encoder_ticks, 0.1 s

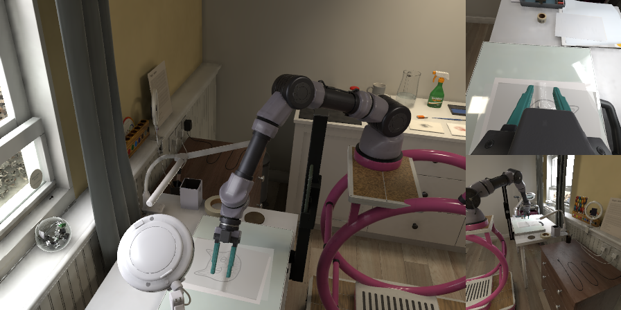R joints -32 65 16 83 -124 -17 85, 707 486 162, 3 57 -82, 100 -5 0, 40. Camera 479 1451 1173, 18 -85 -50, -98 -22 3
1679,2790,2233,2995,634,1858,3019,40

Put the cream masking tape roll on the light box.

1705,2727,2234,3071,671,1903,3022,40
